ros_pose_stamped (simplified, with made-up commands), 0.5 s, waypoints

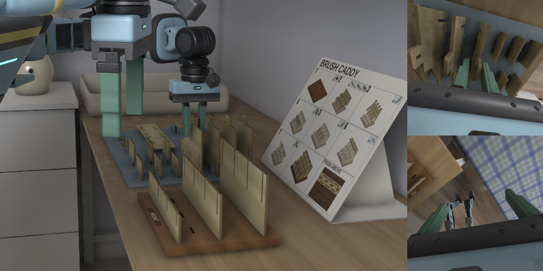R 462 -276 1042, 0 1 -100, 1 -100 -1, 110. L 462 405 860, 0 0 -100, -92 -38 0, 22. Base. Camera 637 -994 1200, -10 96 -24, 99 11 2
right_pose: {position: {x: 0.4620, y: -0.2759, z: 1.0416}, orientation: {x: -1.000, y: -0.005, z: 0.002, w: 0.003}}
right_gripper: {position: 0.1100}
left_pose: {position: {x: 0.4619, y: 0.4050, z: 0.8595}, orientation: {x: 0.832, y: -0.555, z: -0.001, w: 0.001}}
left_gripper: {position: 0.0223}
base: {forward: 0.0000, left: 0.0000, turn_left: 0.000}

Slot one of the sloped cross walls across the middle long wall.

right_pose: {position: {x: 0.4621, y: -0.2760, z: 1.0415}, orientation: {x: -1.000, y: -0.005, z: 0.002, w: 0.003}}
left_pose: {position: {x: 0.4620, y: 0.4052, z: 0.8611}, orientation: {x: 0.832, y: -0.555, z: -0.001, w: 0.001}}
left_gripper: {position: 0.0000}
base: {forward: -0.0002, left: -0.0002, turn_left: 0.000}
